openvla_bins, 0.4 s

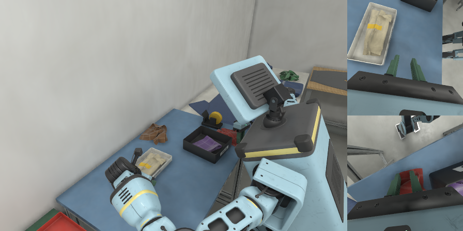R 387 146 1344, -1 94 35, -71 24 -66, 25. L -96 259 912, 36 39 85, 84 27 -48, 32. Base. Camera 821, -1 -86 -50

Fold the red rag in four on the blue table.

127 131 129 145 137 112 58 128 128 128 128 128 128 73 128 128 128
